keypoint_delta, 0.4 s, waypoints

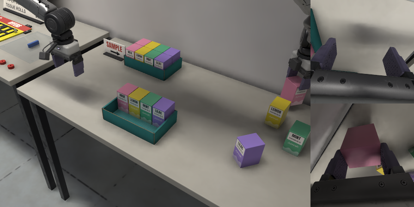R 531 592 902, 0 100 0, 26 0 -97, 65. L -308 552 919, 0 100 0, -81 0 58, 94. Base. Camera 715, 1 62 79, 100 -1 0

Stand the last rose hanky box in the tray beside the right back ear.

R474416497492500493505500507 L500500500 B500500500
